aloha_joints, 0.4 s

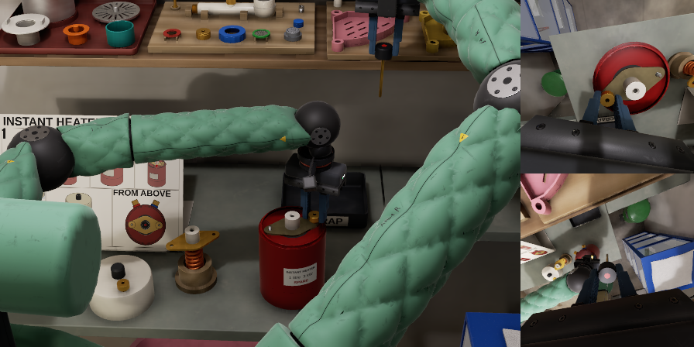R joints -44 143 51 73 -55 94 -155, 879 -375 526, 0 1 -100, 0 -100 -1, 30. L joints 92 0 -90 74 -89 90 59, 805 -264 189, 1 0 -100, 25 97 0, 24. Torso joints 632. Camera -481 -396 1182, 81 15 -57, 17 -98 -2
[1.607, 0.007, -1.570, 1.285, -1.551, 1.571, 1.031, 0.21, -0.771, 2.488, 0.897, 1.273, -0.961, 1.639, -2.711, 0.28, 0.632]

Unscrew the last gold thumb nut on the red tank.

[1.612, 0.005, -1.577, 1.282, -1.541, 1.570, 1.915, 0.00, -0.771, 2.488, 0.897, 1.273, -0.961, 1.638, -2.712, 0.00, 0.632]
